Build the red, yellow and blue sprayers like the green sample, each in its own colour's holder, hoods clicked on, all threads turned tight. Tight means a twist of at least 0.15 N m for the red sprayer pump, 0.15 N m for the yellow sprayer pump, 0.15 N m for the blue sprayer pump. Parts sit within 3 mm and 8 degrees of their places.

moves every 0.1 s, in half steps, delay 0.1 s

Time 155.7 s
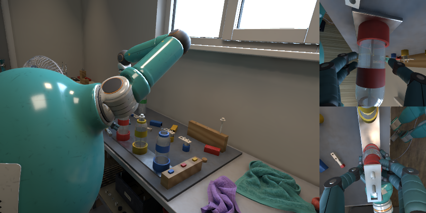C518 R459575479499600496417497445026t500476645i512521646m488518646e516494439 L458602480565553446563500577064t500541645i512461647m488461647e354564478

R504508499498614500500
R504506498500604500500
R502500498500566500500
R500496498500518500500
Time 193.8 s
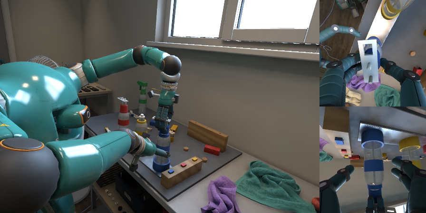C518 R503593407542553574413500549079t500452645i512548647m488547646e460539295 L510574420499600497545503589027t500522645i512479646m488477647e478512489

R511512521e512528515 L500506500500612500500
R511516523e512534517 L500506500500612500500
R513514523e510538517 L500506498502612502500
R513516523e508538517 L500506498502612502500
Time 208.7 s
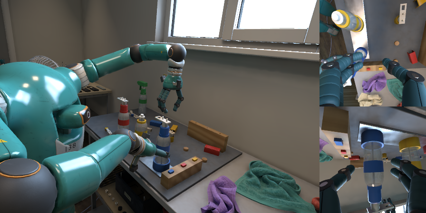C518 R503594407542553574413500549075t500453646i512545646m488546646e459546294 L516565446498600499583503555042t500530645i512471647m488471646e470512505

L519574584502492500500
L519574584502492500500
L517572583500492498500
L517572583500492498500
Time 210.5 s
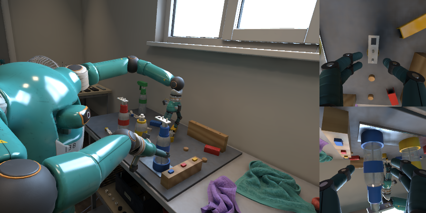C518 R503594407542553574413500549075t500453646i512545646m488546646e459546294 L524602484498600499576502565040t500528645i512472646m488471646e462528523

L500558502t500504501i500498501m500499501
L500552502
L500536500
L500520498t500497501i500503501m500504501
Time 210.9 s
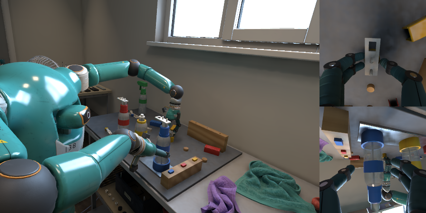C518 R503594407542553574413500549075t500453646i512545646m488546646e459546294 L524614484498600499576502565034t500526645i512475646m488474646e464533522

L500508500t500496500m500505500
Lt500495500i500505500m500506500
Lt500501500i500506500m500501500
Lt500495499i500504499m500505499
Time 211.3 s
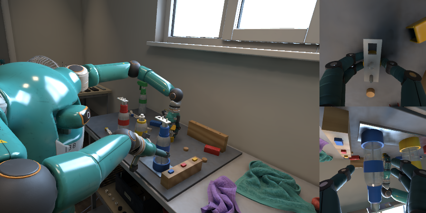C518 R503594407542553574413500549075t500453646i512545646m488546646e459546294 L524617484498600499576502565032t500525646i512477647m488477647e464534522

Lt500484495i500511496m500512496
Lt500475490i500517493m500519493
Lt500480492i500513495m500515494
Li500514496m500516495
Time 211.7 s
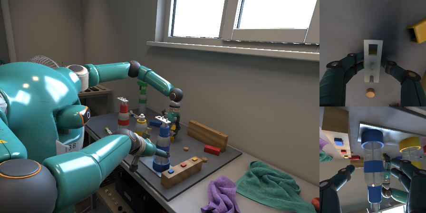C518 R503594407542553574413500549075t500453646i512545646m488546646e459546294 L524617484498600499576502565029t500524645i512479646m488478647e464534522

Lt500481493
hold
hold
R486498498500498500500t500498500i500503500m500502500 L500488500t500485495i500511496m500514496
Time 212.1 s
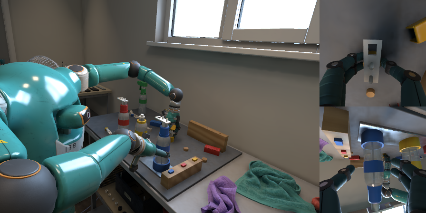C518 R503594407542553574413500549075t500453646i512545646m488546646e459546294 L524617484498600499576502565028t500523645i512479647m488477647e464534522

R467496496500494500500 L500472498502498500500t500487496i500509497m500512497
R441494498500490500500i500502500e484494484 L493446491502494500500t500489497i500508498m500511497
R420494506500486500500e484496486 L482426482500488502500t500490497i500507498m500510497
R419492527500482500500e500500502 L466416468503476506500t500491497m500509497
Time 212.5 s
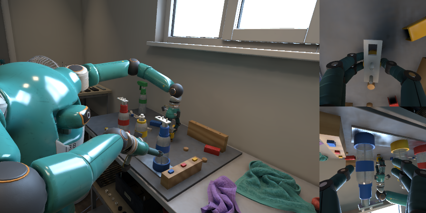C518 R493593407538553576410500544079t500451646i512548646m488547646e457546292 L523608483498600500574501567029t500524645i512478647m488477647e463531522

R430492549500480500500e523504523 L452414454503466510500i500506498
R455492572500480500500e545506551 L445414447504460512500
R477492588500482502500e556504571 L442410445506458511500t500490497
R495498585500486502500e552504576 L442410443506458511500t500489497i500507498
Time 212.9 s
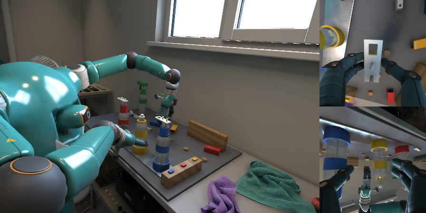C518 R480591419526553581405500531079t500451646i512548646m488548646e461547297 L512589473492600501554504584029t500524645i512478647m488478647e461522522

R503506570500490500500e541508565 L440412443506456511500
R506508546e524510543 L438416441504456512500
R505506524 L437424437504454512500
R501504508 L438450439506454511500
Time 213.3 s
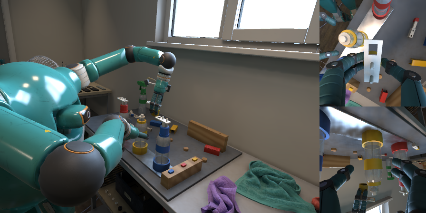C518 R481592433521553582403500525079t500451646i512548646m488548646e470548311 L499569460484599500523504597029t500524645i512478647m488477647e460513519

L445478447505460509500
L465498464503474508500
L484508482501486504500t500491497i500506498m500508498
L493508495t500492498i500505499m500507498
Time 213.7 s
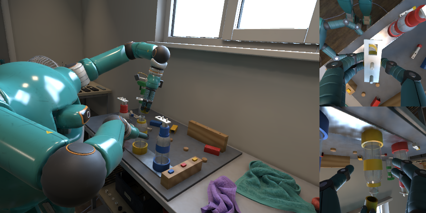C518 R481593433521553582403500525079t500451646i512548646m488548646e470549312 L489565450478598499498501600029t500524645i512478647m488477647e462508515

hold
R500500500
hold
Lt500490497i500507498m500508498
L500506500t500483494i500512496m500514496
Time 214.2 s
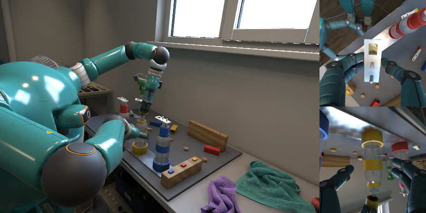C518 R481593433521553582403500525079t500451646i512548646m488548646e470549312 L488566449478597498497501600030t500524645i512478647m488477647e462509515

L498510500t500477491i500517494m500519494
L496512501
L498510498t500477491
L498510498
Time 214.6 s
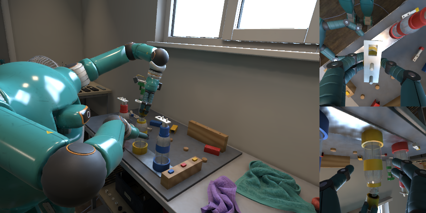C518 R481593433521553582403500525079t500451646i512548646m488548646e470549312 L487568449478597498497501600028t500523645i512479646m488478647e462509515

L498510498
L498510500
L498508500
L496504501
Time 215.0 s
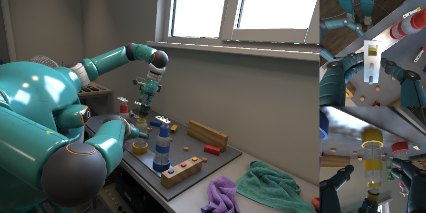C518 R481593433521553582403500525079t500451646i512548646m488548646e470549312 L487570449478597498497501600028t500523645i512479646m488477647e462510515

L494502501499500494500
L492502499500500486500
L492504499499500478500
L492508501498500472500
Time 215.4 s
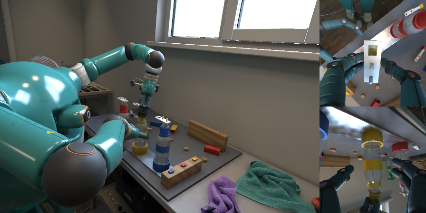C518 R481593433521553582403500525079t500451646i512548646m488548646e470549312 L486571449485599498497501600028t500523645i512479646m488477647e461510517

L494510501499500478500
L498510500500500488500
L500510500
L500510500500500498500
